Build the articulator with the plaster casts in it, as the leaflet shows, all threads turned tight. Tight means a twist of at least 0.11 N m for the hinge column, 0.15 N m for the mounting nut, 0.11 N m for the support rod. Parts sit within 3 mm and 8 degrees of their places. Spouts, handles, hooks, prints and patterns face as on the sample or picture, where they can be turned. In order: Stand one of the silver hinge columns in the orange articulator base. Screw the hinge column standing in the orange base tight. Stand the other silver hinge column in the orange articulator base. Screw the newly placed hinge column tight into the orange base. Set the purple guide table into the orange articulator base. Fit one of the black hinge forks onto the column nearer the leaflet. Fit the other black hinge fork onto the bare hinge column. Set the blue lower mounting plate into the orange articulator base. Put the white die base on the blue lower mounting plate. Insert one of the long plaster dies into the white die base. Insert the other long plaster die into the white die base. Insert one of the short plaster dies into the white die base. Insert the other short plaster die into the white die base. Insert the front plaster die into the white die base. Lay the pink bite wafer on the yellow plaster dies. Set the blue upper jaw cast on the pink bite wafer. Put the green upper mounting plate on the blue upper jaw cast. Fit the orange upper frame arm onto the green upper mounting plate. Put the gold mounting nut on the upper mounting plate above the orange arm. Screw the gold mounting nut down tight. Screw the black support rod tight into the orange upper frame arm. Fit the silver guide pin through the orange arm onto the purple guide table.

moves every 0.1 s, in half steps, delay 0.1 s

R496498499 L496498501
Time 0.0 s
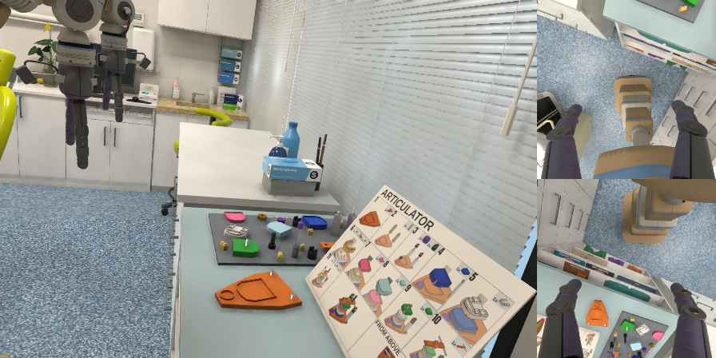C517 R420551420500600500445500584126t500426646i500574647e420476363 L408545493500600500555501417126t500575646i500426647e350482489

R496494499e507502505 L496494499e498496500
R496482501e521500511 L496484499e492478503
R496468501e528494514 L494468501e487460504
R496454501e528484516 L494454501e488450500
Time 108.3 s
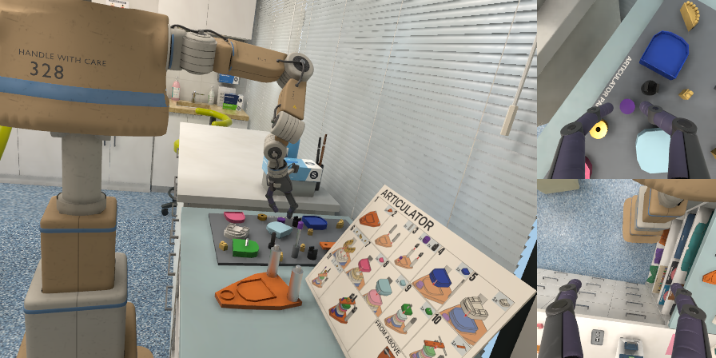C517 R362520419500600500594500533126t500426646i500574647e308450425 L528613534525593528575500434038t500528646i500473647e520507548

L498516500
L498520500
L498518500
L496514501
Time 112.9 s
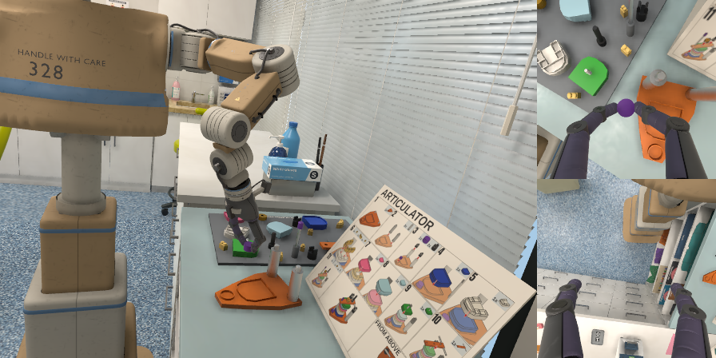C517 R362520419500600500594500533126t500426646i500574647e308450425 L504605451527592527571501429019t500517645i500482646e503506468

L469528403498502500500
L475530418498502500500
L484532441
L490528466
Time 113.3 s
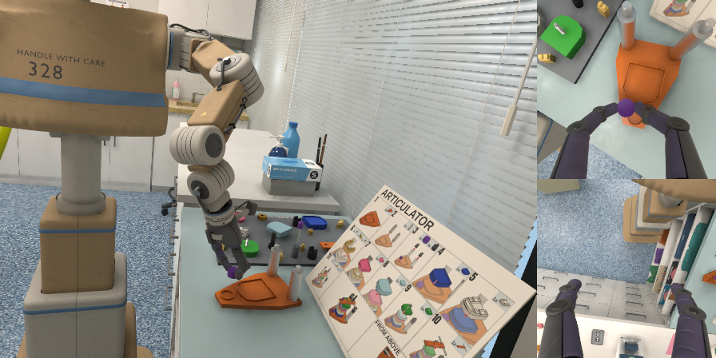C517 R362520418500600500594500533126t500426646i500574647e308450425 L498610433526593527570501428019t500517645i500482646e483514455

L498516488498502498500
L500506498
hold
L501496506498500500500
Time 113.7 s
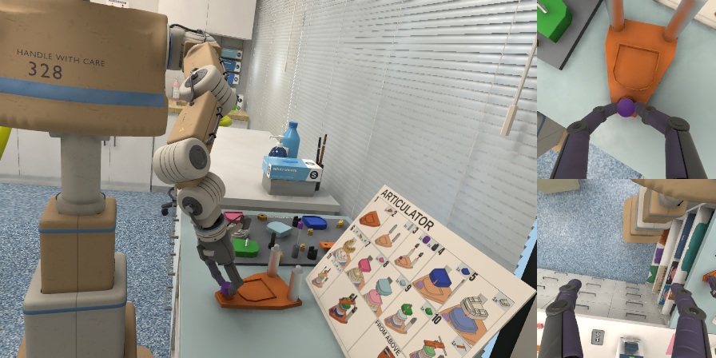C517 R362520418500600500594500533126t500426646i500574647e308450425 L496615426527592527569501427019t500517645i500482646e472521453

hold
hold
hold
hold
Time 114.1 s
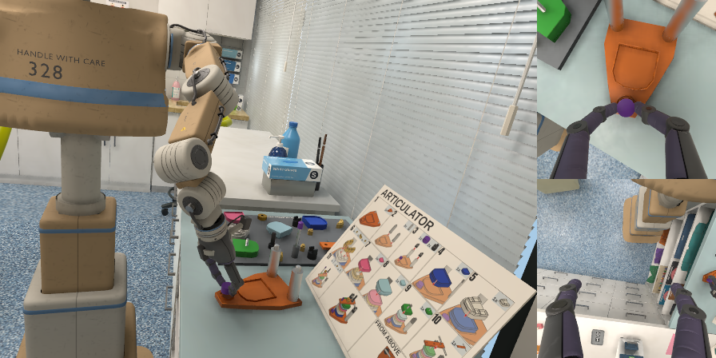C517 R362520418500600500594500533126t500426646i500574647e308450425 L496615426527593526569500427019t500517645i500482646e473521453

hold
L501496508
L501496510
L501496508
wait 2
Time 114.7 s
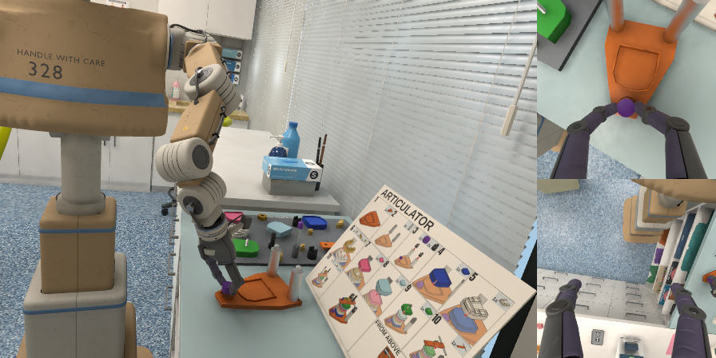C517 R362520418500600500594500533126t500426646i500574647e308450425 L496615427527593526569500427019t500517645i500482646e475520453

L499506506
L499512506500500498500
L499514506
L499508506
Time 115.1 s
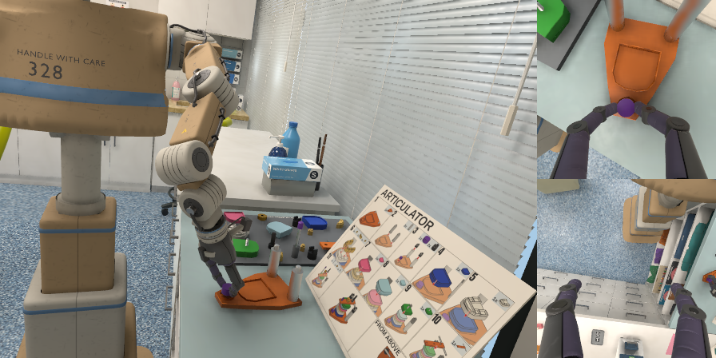C517 R362520418500600500594500533126t500426646i500574647e308450425 L497617427527593526569500428019t500517645i500482646e473522453

L501506506
L499508506
L499510506
L499514508
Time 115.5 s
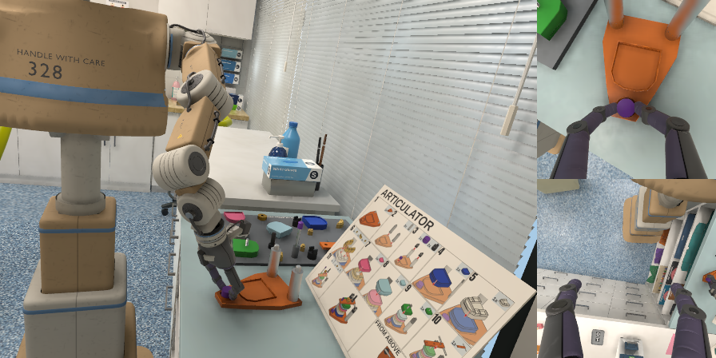C517 R362520419500600500594500533126t500426646i500574647e308450425 L497618427528592526569500427019t500517645i500482646e471524453

hold
L499512506t500477489i500532484
Lt500475488i500534483
Li500535482
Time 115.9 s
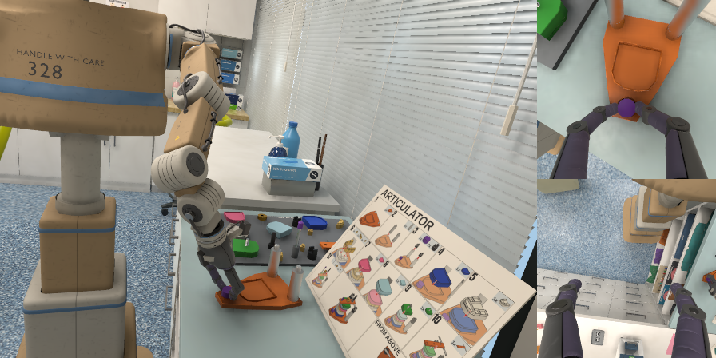C517 R362520419500600500594500533126t500426646i500574647e308450425 L497619427528592527569500428019t500518645i500483645e469525453

Lt500474487i500536481
L499514506
hold
L501516506
hold
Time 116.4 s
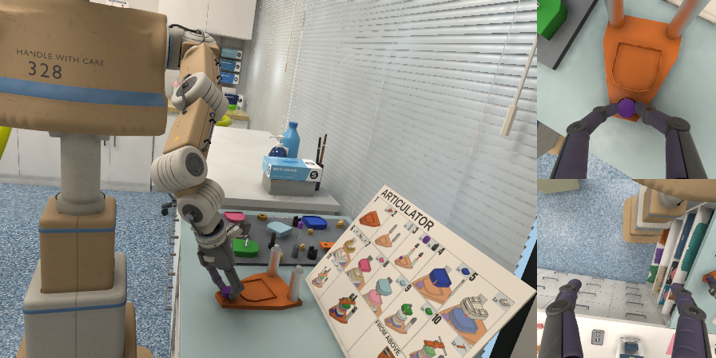C517 R362520419500600500594500533126t500426646i500574647e308450425 L497619427528592527569500428019t500518645i500483645e469526453

Lt500473487i500537481
Lt500473486i500538479
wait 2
L499508506t500486494i500521492
L499500506t500500501i500501500
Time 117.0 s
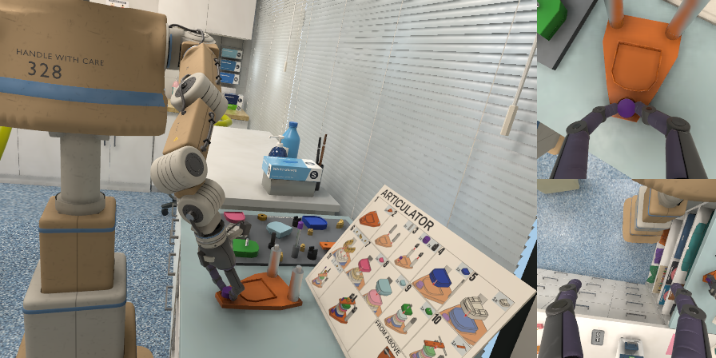C517 R362520419500600500594500533126t500426646i500574647e308450425 L497619427528592527569500428019t500518645i500483644e469526453

L499496506t500502500i500498500
L499492506t500504500i500496500
L499482508
L500468512i500498500
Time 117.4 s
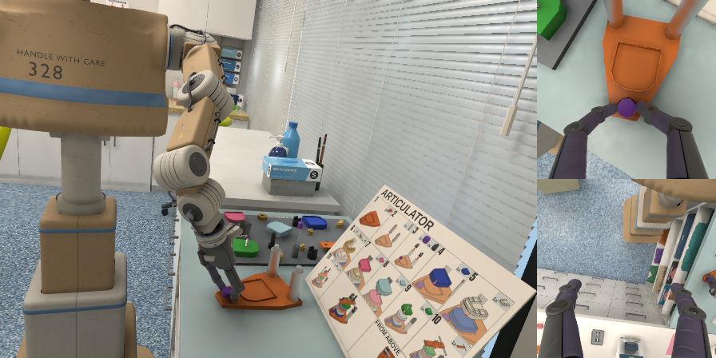C517 R362520418500600500594500533126t500426646i500574647e308450425 L497618426528592526569500427025t500522646i500480645e471524453

L500450528500500500500t500502500
L500438548t500502500i500498501
L502436575500502500500i500497501e592428533
L505442602500504500500t500502500e591422543
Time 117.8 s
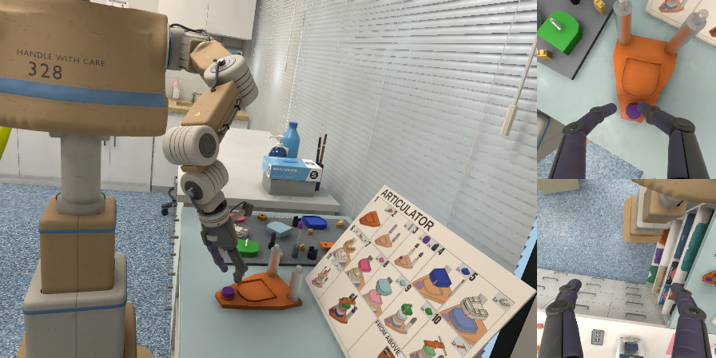C517 R362520418500600500594500533126t500426646i500574647e308450425 L497608432529592525568499427030t500524646i500478645e483514455

L510458622502504500500i500498501e578428551
L513472631e573450558
L518482634504502503500e570470566
L525490630504502503500
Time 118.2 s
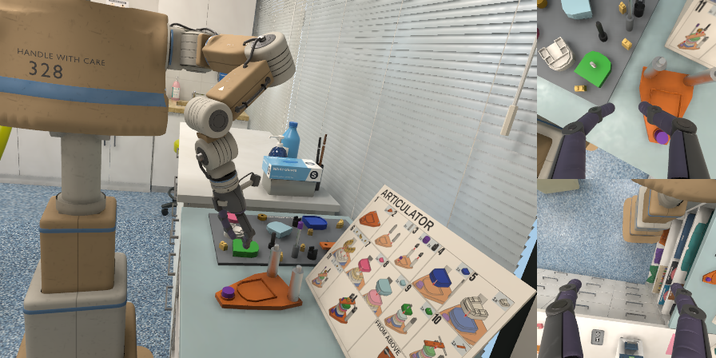C517 R362520419500600500594500533126t500426646i500574647e308450425 L499601453530592524566498425034t500526646i500475646e501500466

L533494628502504500500
L538500624502504500500
L542502623
L546504621502502500500
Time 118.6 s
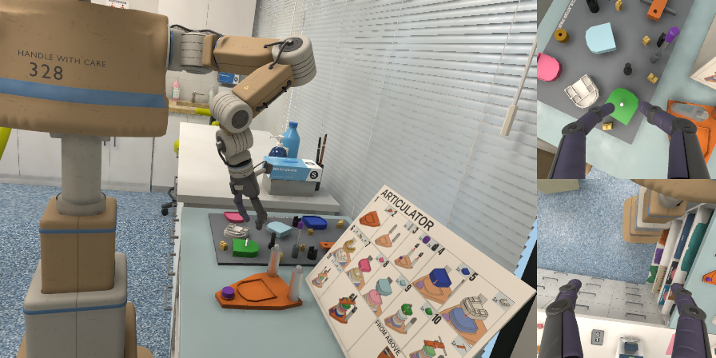C517 R362520419500600500594500533126t500426646i500574647e308451426 L506600481529593523564499423034t500526646i500475647e515498483

L555508618502504500500
L558510611502504500500e536526652
Re504498499 L562512609500504500500e518540678
L566514610500504498500e493542689
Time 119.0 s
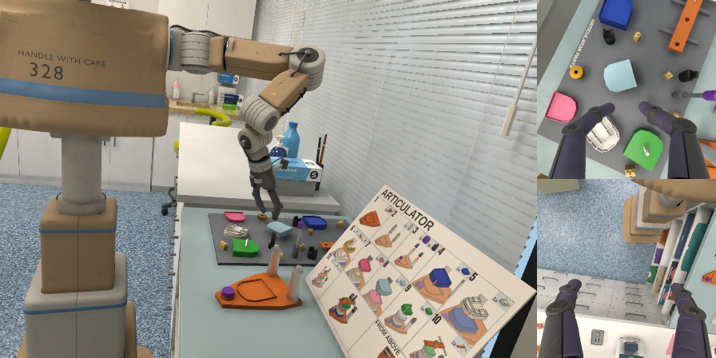C517 R362520419500600500594500533126t500426646i500574647e308451426 L518603505529593523562501422034t500526646i500475647e525502511

L571516602500504498500e475530670
L574518597500504498500e463510640
L571518584e462494602
L563516571501504496500
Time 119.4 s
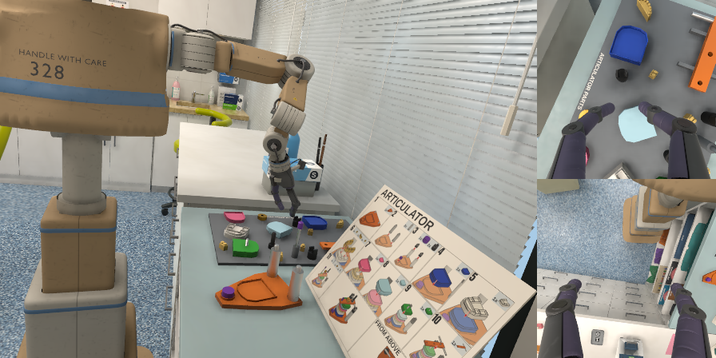C517 R362520419500600500594500533126t500426646i500574647e308450425 L532607525529593523560501420034t500526646i500475647e521508546

L544514544
L526512530
L511506512
hold
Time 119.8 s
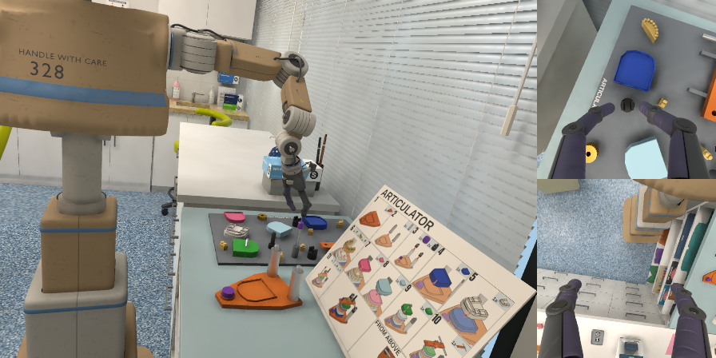C517 R362520419500600500594500533126t500426646i500574647e308450425 L540610533530593523559501419034t500526646i500475647e517506556

hold
L496496501
L496498501i500501500
L496504499t500497500i500506499
L496512497t500501500i500501500
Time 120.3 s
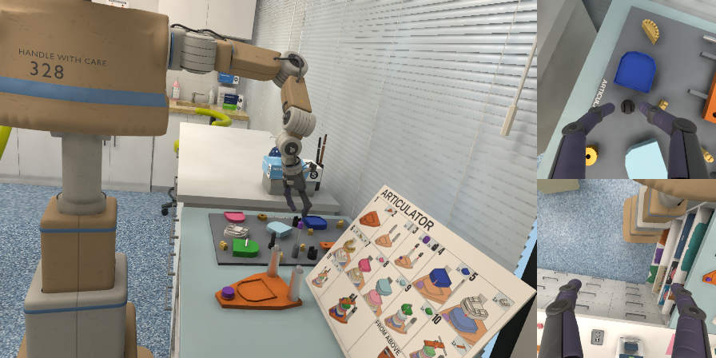C517 R362520419500600500594500533126t500426646i500574647e308450425 L541610534531593522559500419034t500526646i500475647e516506556

L496518497t500500501i500499500
L496520499
L496518501
L498510502e510498485
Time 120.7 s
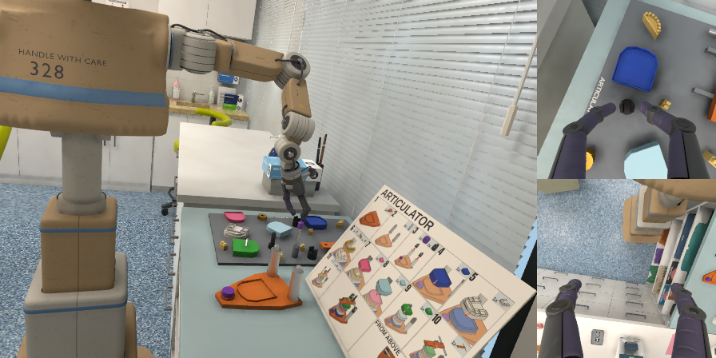C517 R362520419500600500594500533126t500426646i500574647e308450425 L541614533531593522559500419033t500526646i500476646e518507553

L498504502e507496493
Le502500498
hold
hold
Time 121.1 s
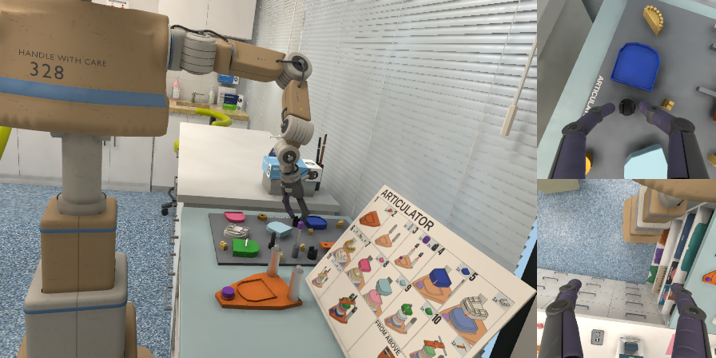C517 R362520419500600500594500533126t500426646i500574647e308450425 L541616533530593522559500419033t500525646i500476646e519507551

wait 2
L496496499
L496496497
L497498496
hold
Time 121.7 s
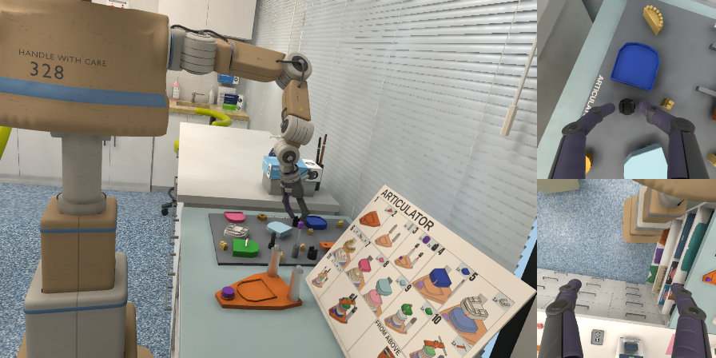C517 R362520419500600500594500533126t500426646i500574647e308450425 L540616533531593522559500419033t500525646i500476646e519507551

hold
hold
L497496504
L499494506e500496498
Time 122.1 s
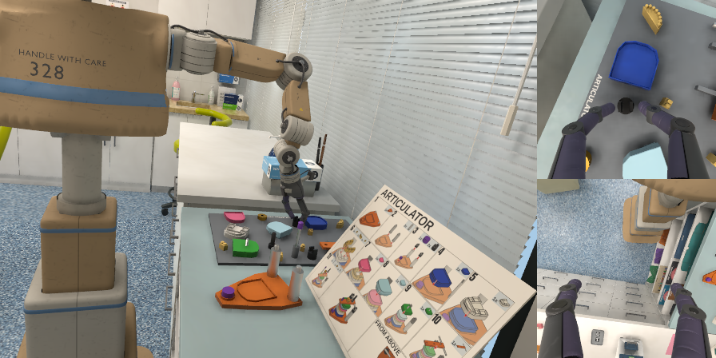C517 R362520419500600500594500533126t500426646i500574647e308450425 L540616532531593522559500419033t500525646i500476646e519507550

Le500496498
hold
hold
L498498502t500494499i500510500
hold
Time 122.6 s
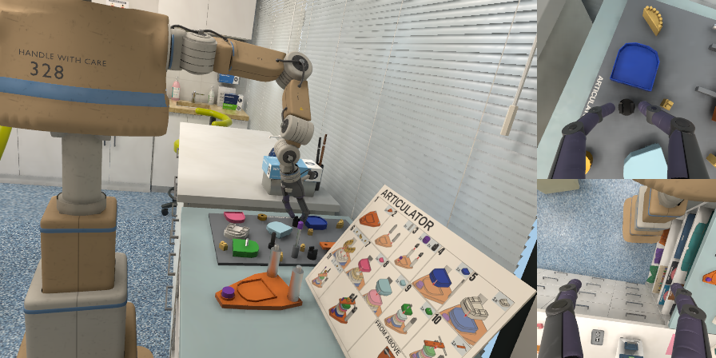C517 R362520419500600500594500533126t500426646i500574647e308450425 L541616533530593522559500419033t500525646i500476646e519506550

Lt500494500i500505500
Lt500495500i500505500
Lt500496500
Lt500495498i500507497
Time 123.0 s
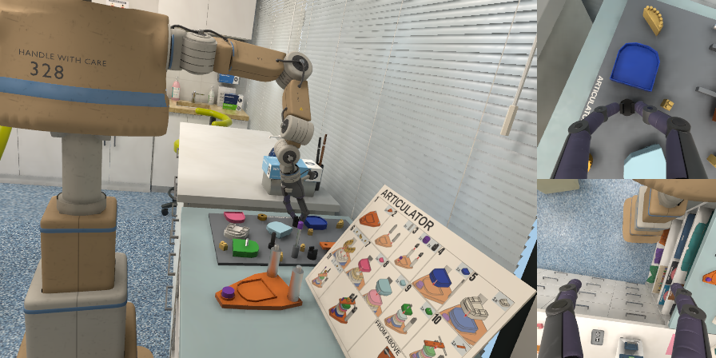C517 R362520419500600500594500533126t500426646i500574647e308450425 L541616533531593522559500419020t500519646i500483647e519506550

Lt500485493i500524489
Lt500476488i500536479
Lt500476488
Lt500476488i500535479
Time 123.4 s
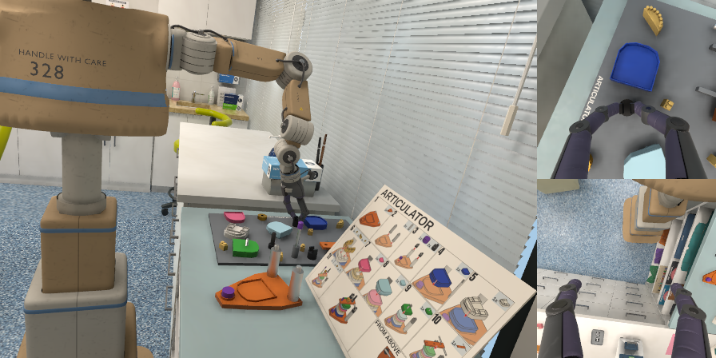C517 R362520419500600500594500533126t500426646i500574647e308450425 L541616533530593522559500419015t500517645i500485646e519506550

L496490501i500535480
L496476499
L497460492500506500500
L495442475498514500500
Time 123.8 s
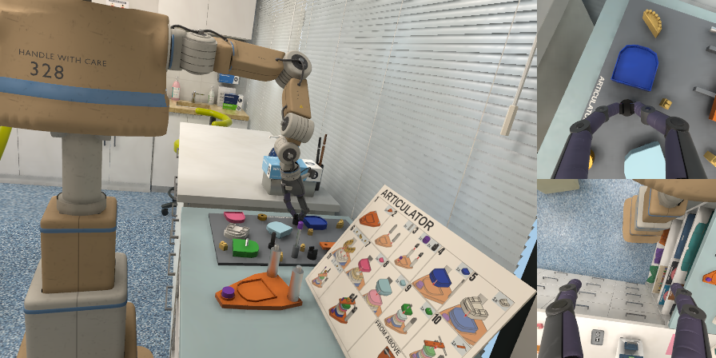C517 R362520419500600500594500533126t500426646i500574647e308450425 L541614533531593522559500419014t500516645i500485646e519506552

L494432457500522500500
L492430436500532500500
L491434420500540500500
L490444412502542500500
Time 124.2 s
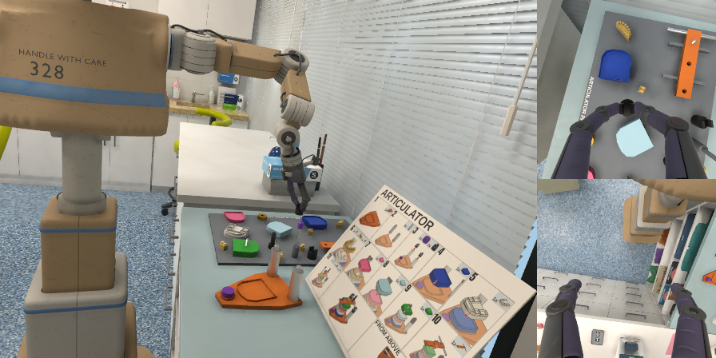C517 R362520419500600500594500533126t500426646i500574647e308450425 L540601522534593515543499410014t500516645i500485646e517504555

L488450408502546498500
L488456406500546498500
L488460406500548500500
L489464404500548500500
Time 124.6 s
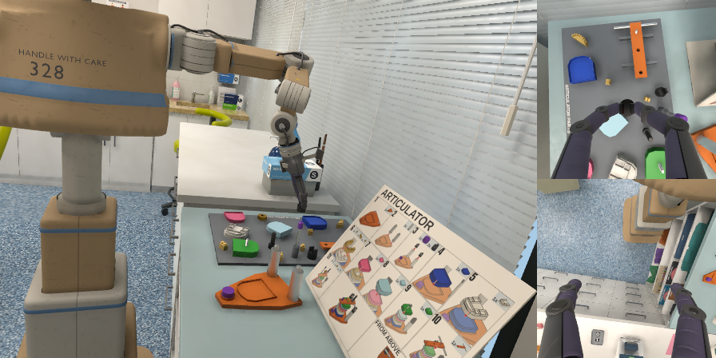C517 R362520419500600500594500533126t500426646i500574647e308450425 L538591503538593505513500401014t500516645i500485646e521505547

L489466404500548500500
L489470404500550500500
L489474402500550500500
L489478404498548500500
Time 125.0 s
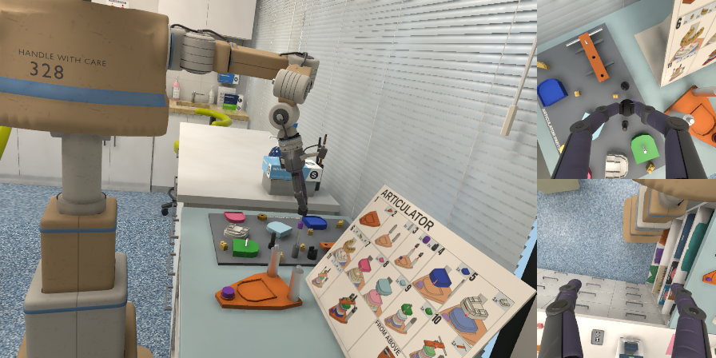C517 R362520419500600500594500533126t500426646i500574647e308450425 L537586485537593493482500402014t500516645i500485646e524505537

L489482404498548500500
L489484402498550500500
L491488402498550498500e505496446
L491494402498550498500
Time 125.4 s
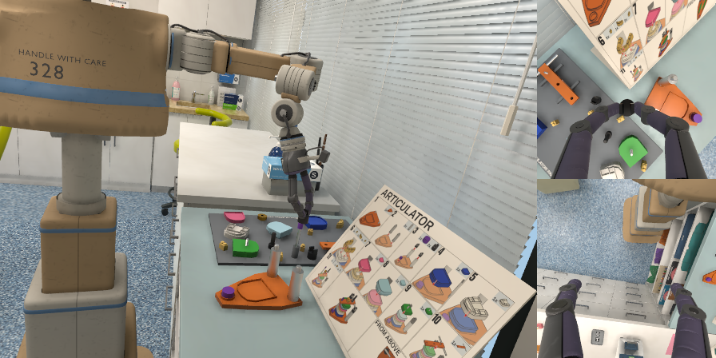C517 R362520419500600500594500533126t500426646i500574647e308450425 L535583462531593480446500416014t500516645i500485646e525505527

L491502402498550500500
L490512408498548500500
L491522418498542500500
L491534432498534500500
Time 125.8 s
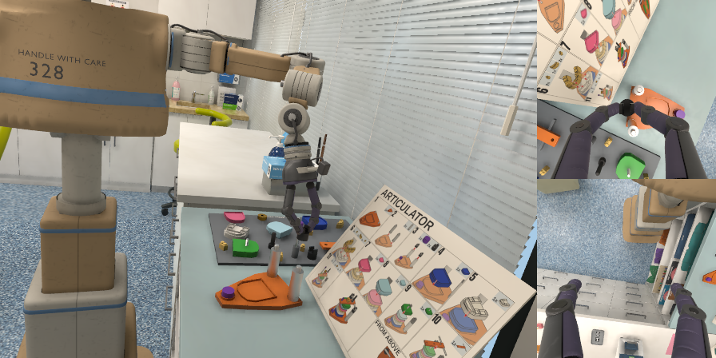C517 R362520419500600500594500533126t500426646i500574647e308450425 L533584442523593470421500439014t500516645i500485646e525505515

L494540455498524500500
L495538477498514500500
L497524496
Lt500477489i500534480
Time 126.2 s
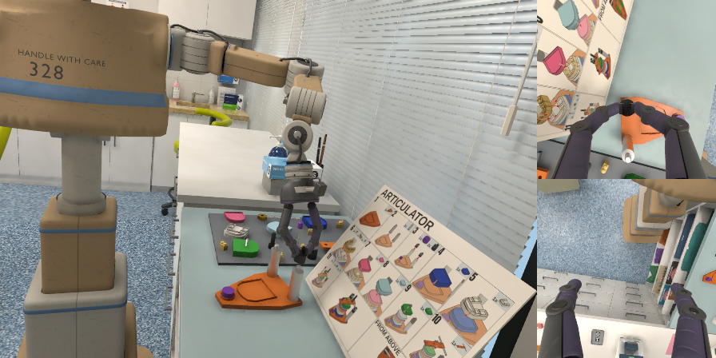C517 R362520419500600500594500533126t500426646i500574647e308450426 L532592433518593467412500452014t500516645i500485646e524509508

L498500502
hold
hold
L497502504499500496500
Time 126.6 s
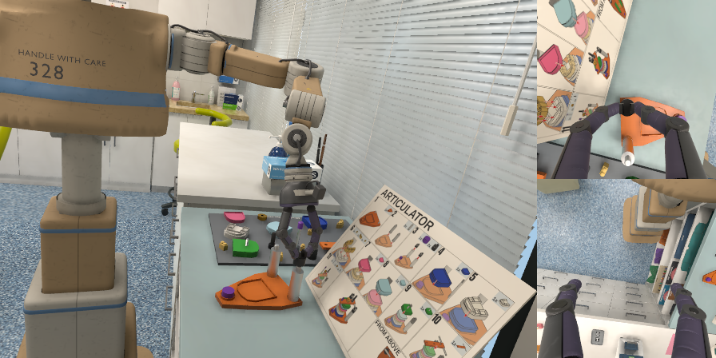C517 R362520419500600500594500533126t500426646i500574647e308450426 L532593433518592466412499452014t500516645i500485646e524510507

L497510506497500494500
L497512506
L497510504
L498508502
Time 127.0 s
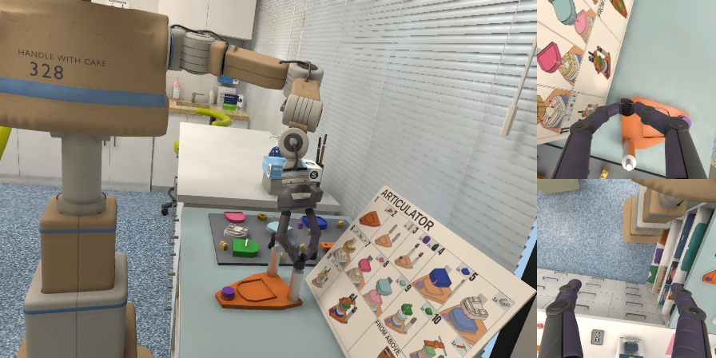C517 R362520419500600500594500533126t500426646i500574647e308450426 L532596433520591465412501452014t500516645i500485646e524511508

L498510502
L498512502
L498514502i500535479
L498516502
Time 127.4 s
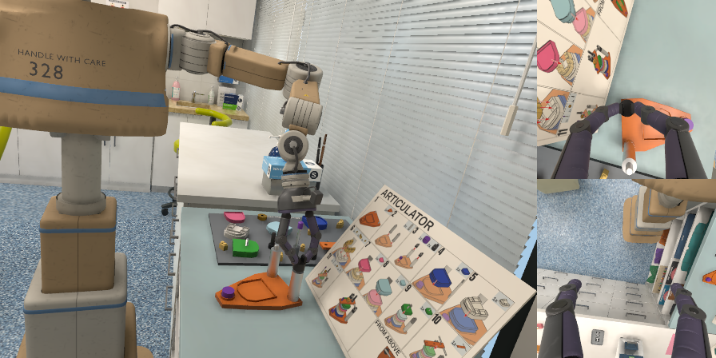C517 R362520419500600500594500533126t500426646i500574647e308450425 L533597433521591465413501452014t500516645i500486646e524511508

L498518502t500476488i500536479
L498518502
L498518502t500475487i500536478
L498518502t500475487i500537477
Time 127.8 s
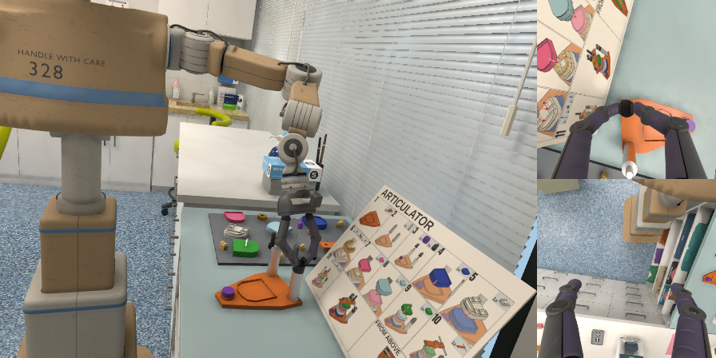C517 R362520419500600500594500533126t500426646i500574647e308450425 L533598433521591465413501452013t500515644i500486645e524512507

Lt500474487i500538476
Lt500474486i500540475
hold
Lt500480491i500532483
L498508502t500493498i500512496
L498500502t500501500i500499500
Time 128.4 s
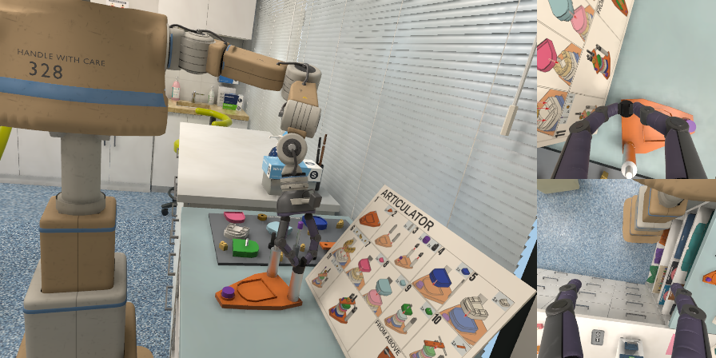C517 R362520419500600500594500533126t500426646i500574647e308450425 L533598433522591465413502451013t500515644i500485645e524512507

L498496500t500503500i500497500
L498494502t500504500i500498500
L498486502
L496478503
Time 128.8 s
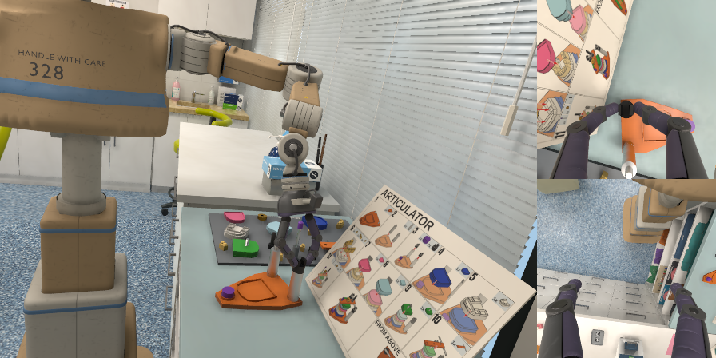C517 R363520418500600500594500533126t500426646i500574647e308450425 L533598432521591465412501452020t500518644i500481646e524512507

L496470503t500499500
L496466501t500500501i500498500
L496468501t500501501
L498474502t500503501i500497500
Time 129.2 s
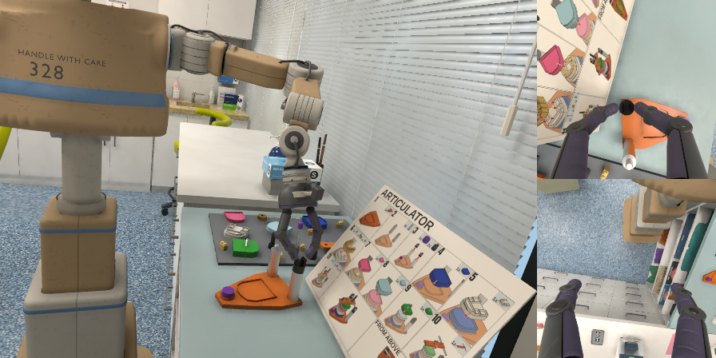C517 R362520419500600500594500533126t500426646i500574647e308450426 L533593433520591465412501452021t500519645i500481646e524510508

Lt500503501
L498492502
hold
Lt500501500
Lt500495500i500504501
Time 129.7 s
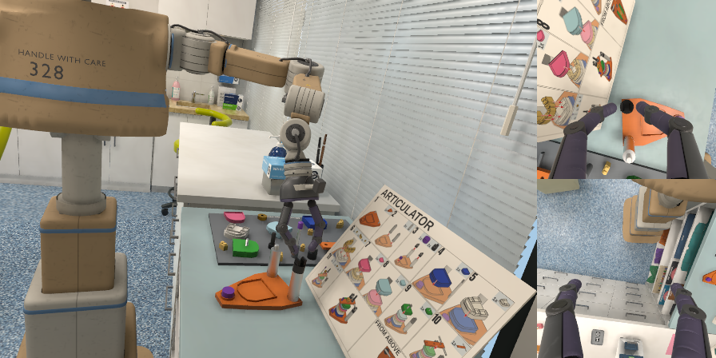C517 R362520419500600500594500533126t500426646i500574647e308450426 L533590433520591465412501452027t500522646i500478646e524509509

L498496500506500503500
L498496500513500506500
L498496498522500513500t500495500i500506500
L498496498532500518500t500495500i500506500
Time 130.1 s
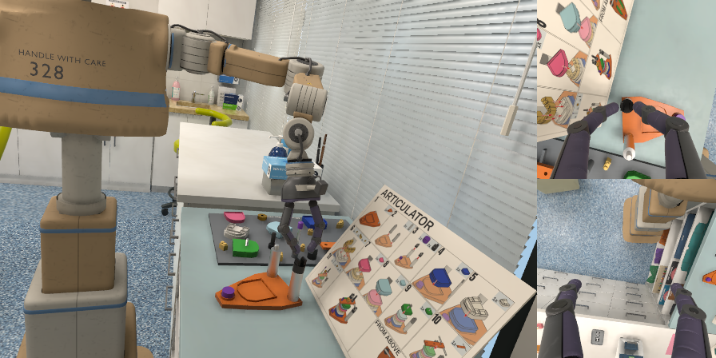C517 R362520419500600500594500533126t500426646i500574647e308450426 L533590433518593469412501452020t500518646i500481647e524508506

L498496498536500521500t500495500i500506500e467478399
L496496499536500521500t500495500i500506500
L498494500528500516500t500495500i500506500e453482401
L498494502519498509500t500495500i500506499
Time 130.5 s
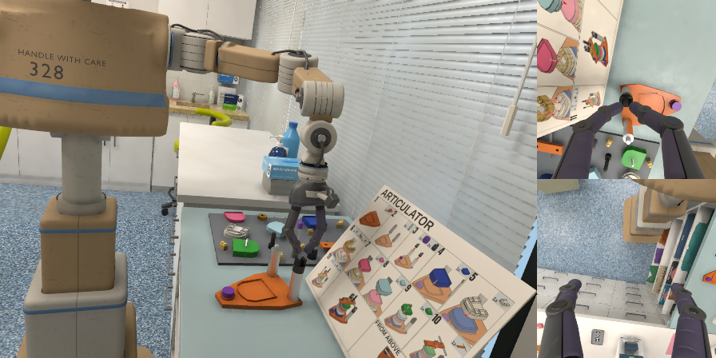C517 R362520418500600500594500533126t500426646i500574647e308450426 L533591432503600494412499452006t500511646i500488647e518505488

L500494502t500495500i500506499
L497496504504500501500t500497499i500505498
Lt500488494i500518491
Lt500485492i500524487
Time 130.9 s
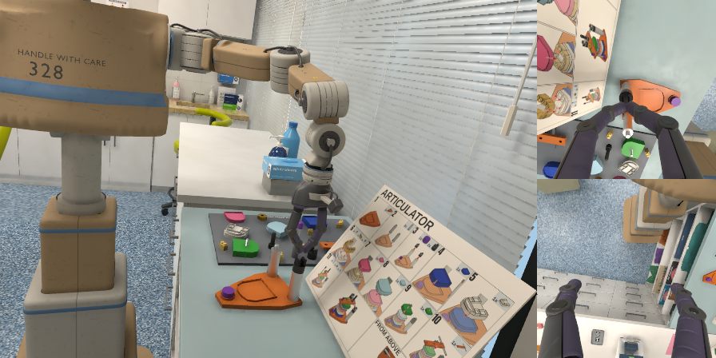C517 R362520419500600500594500533126t500426646i500574647e308450426 L533590433500600500412500452000t500507646i500493646e513504480

Lt500492496i500513494
L496502503t500499499i500503499
L496508503
L497510504t500499499e495500491
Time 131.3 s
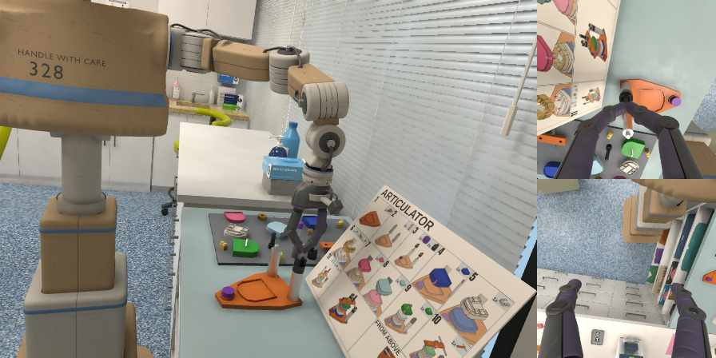C517 R362520419500600500594500533126t500426646i500574647e308450426 L533591432500600500412500452000t500506645i500495646e512504479

L497508504e495498491
L498506502e495500491
Re505502495 L496506501e495502493
L496506503e493504493
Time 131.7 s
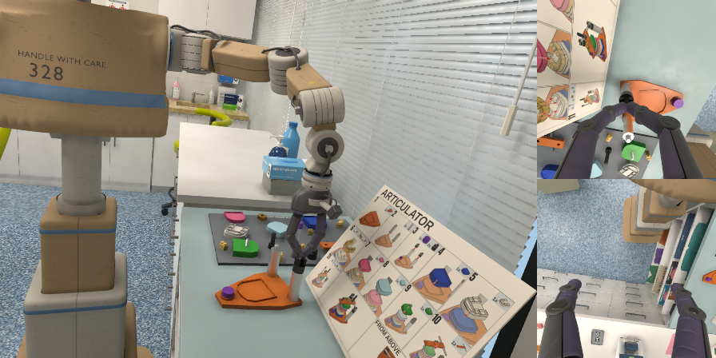C517 R362520419500600500594500533126t500426646i500574647e308451426 L533593433500600500412500452000t500508645i500494646e512504479

L497506504t500494497i500510495e493504493
L497510504t500498499i500503498e493506491
L497512504t500489494i500517490
L499512504t500480488i500530479
